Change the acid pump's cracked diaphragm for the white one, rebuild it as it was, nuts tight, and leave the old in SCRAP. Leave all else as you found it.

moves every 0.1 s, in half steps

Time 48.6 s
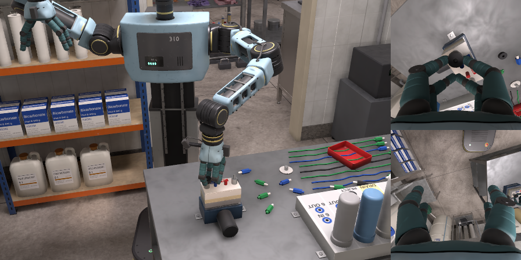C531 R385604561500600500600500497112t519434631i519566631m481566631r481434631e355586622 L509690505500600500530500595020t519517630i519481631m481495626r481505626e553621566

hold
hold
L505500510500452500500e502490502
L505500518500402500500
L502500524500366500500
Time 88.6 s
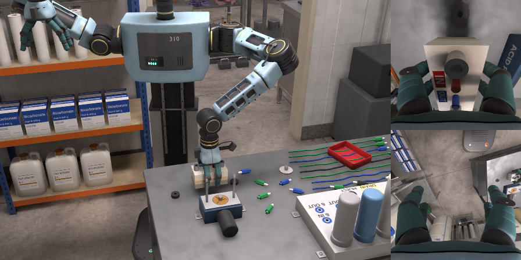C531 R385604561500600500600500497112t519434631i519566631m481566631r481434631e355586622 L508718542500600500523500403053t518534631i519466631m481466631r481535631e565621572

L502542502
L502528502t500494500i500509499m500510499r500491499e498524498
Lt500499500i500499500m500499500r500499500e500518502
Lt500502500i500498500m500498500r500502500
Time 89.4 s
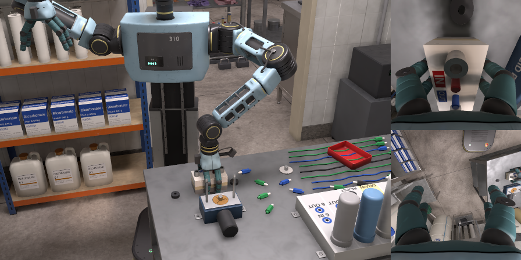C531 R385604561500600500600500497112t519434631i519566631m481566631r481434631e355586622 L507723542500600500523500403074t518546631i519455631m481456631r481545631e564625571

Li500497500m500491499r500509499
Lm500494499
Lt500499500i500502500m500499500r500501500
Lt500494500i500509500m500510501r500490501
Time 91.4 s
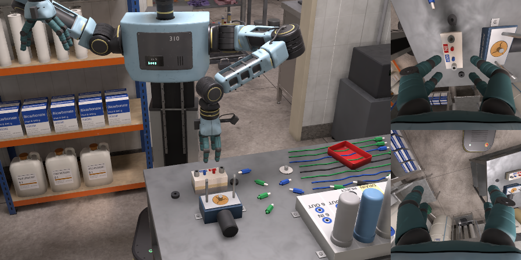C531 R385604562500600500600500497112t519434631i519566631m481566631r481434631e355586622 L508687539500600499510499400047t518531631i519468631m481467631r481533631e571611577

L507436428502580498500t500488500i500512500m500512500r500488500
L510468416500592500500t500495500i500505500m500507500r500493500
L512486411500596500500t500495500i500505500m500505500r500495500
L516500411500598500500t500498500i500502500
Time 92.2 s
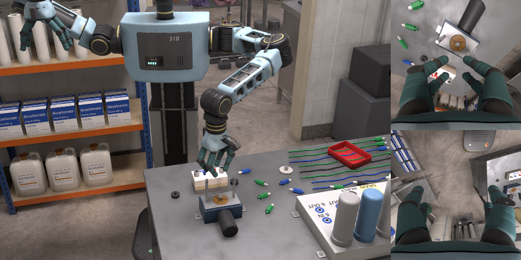C531 R385604561500600500600500497112t519434631i519566631m481566631r481434631e355586622 L512688513500600501424501435025t518520631i519479631m481479631r481521631e561615570

L505600490
L502596498
L502584502
L502564504
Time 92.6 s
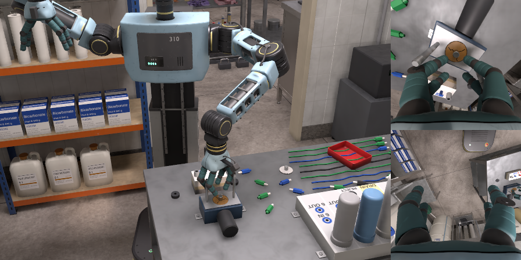C531 R385604561500600500600500497112t519434631i519566631m481566631r481434631e355586622 L512704512501600501422501437026t518521631i519479631m481479631r481521631e558622568

L502548504t500497500i500502500m500502500r500498500
L502530502t500495500i500511500m500511500r500489500
Lt500495500
Lt500495500i500505500m500505500r500495500
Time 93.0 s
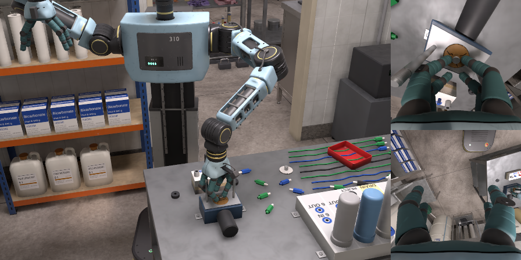C531 R385604561500600500600500497112t519434631i519566631m481566631r481434631e355586622 L512709512500600500422501437014t518516631i519486631m481487631r481513631e557625567

Lt500495500i500504500m500504500r500496500
Lt500499500i500502500m500501500r500499500
Lt500497498i500507497m500506498r500494498
Lt500494497i500512495m500510496r500490496
Lt500492497i500514494m500512495r500488495
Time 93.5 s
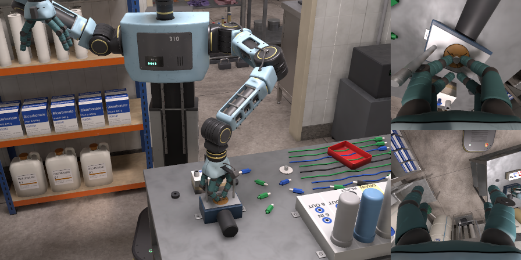C531 R385604561500600500600500497112t519434631i519566631m481566631r481434631e355586622 L512709512501600500422501437010t518514631i519488631m481492630r481508630e557625567

hold
Lt500492497i500513495
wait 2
L500486502
L500470502
L500438502
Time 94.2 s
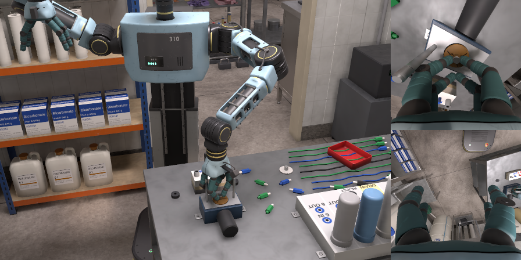C531 R385604561500600500600500497112t519434631i519566631m481566631r481434631e355586622 L512708512500600500422501437009t518514630i519488631m481494629r481506629e557624568

L502408502t500495498i500509496m500503498r500497498
L504380504t500497499i500506498m500501500r500499500
L511372509500498500500t500496499i500507497m500502499
L546398529500486500500t500495499i500509497m500503499r500497499
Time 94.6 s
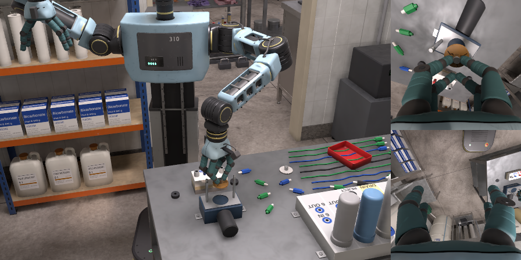C531 R385604561500600500600500497112t519434631i519566631m481566631r481434631e355586622 L513690513500600500423500437010t518514631i519488631m481493629r481507629e561617570

L587434552500472500500t500494498i500510496m500505498r500495498
L623468571502460500500t500493497i500511495m500506497r500494497e603480579
L641486580502454500500t500492497i500512495m500507497r500493497
L647496584502452500500t500492497i500513495m500508497
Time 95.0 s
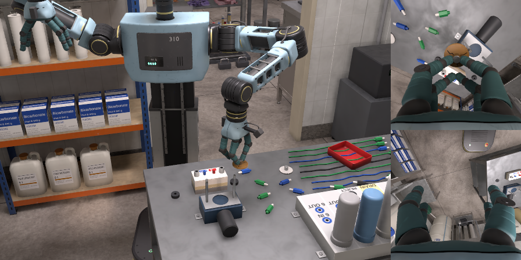C531 R385604561500600500600500497112t519434631i519566631m481566631r481434631e355586622 L530681522500600499436499423009t518514631i519489631m481494629r481506629e577612582

L646500586502450500500r500493496
L646502586502450500500
L647502584502450500500
L649502584502450498500
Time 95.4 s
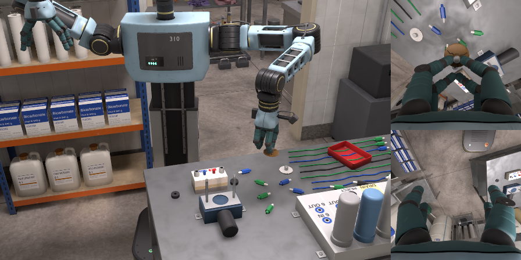C531 R385604561500600500600500497112t519434631i519566631m481566631r481434631e355586622 L554681537499600499461499408008t518514631i519489631m481494629r481506629e592618604

L649502584502450498500
L651500585502450498500
L651500585502452498500
L651500585502452498500e503552604
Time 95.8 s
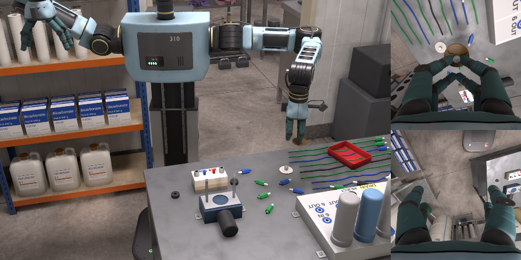C531 R386604561500600500600500497112t519434631i519566631m481566631r481434631e355586622 L580681550499600499489499401008t518514631i519489631m481494629r481506629e598626625

L651502585502450498500
L651502585502450498500
L652504585502450498500
L652510585502450498500e488526553
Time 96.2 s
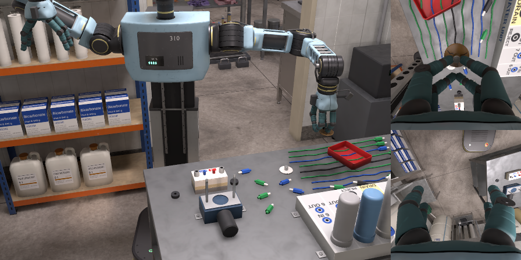C531 R386604561500600500600500497112t519434631i519566631m481566631r481434631e355586622 L605681564499600499518499402008t518514631i519489631m481494629r481506629e596634640

L651518585502452498500e489522541
L643538580502454498500e492516526
L627562571500460498500e495510516
L595596553500470496500e498508506
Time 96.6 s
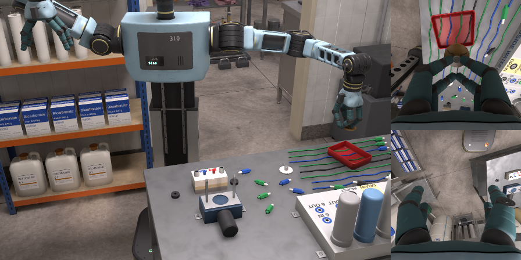C531 R386604561500600500600500497112t519434631i519566631m481566631r481434631e355586622 L629687577498600499543500410008t518514631i519489631m481494629r481506629e595637646

L558618534500482496500e500508496
L527614518e501506492
L511592511e501506490
L504556506500498498500
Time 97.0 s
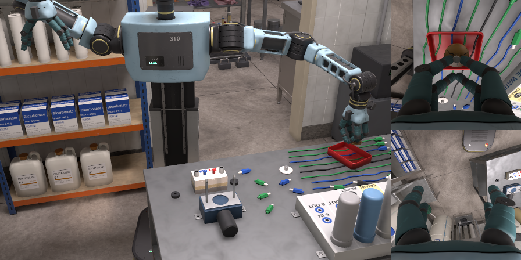C531 R386604561500600500600500497112t519434631i519566631m481566631r481434631e356586621 L636706581499600500550500413008t518514631i519489631m481494629r481506629e595638644

hold
hold
Lt500495498i500509496m500503498r500496498
Lt500497499i500506497m500500499r500499500
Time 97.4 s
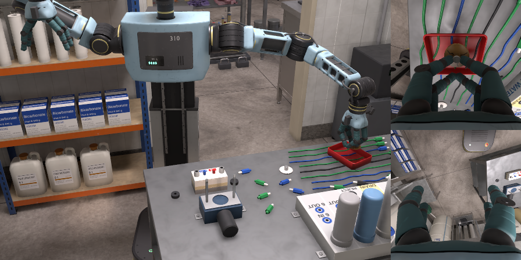C531 R386604561500600500600500497112t519434631i519566631m481566631r481434631e355586622 L637709582500600500551500414009t518514631i519489631m481494629r481507629e595638644

Li500506498
Lr500499500
L498498502m500501500
L496498502
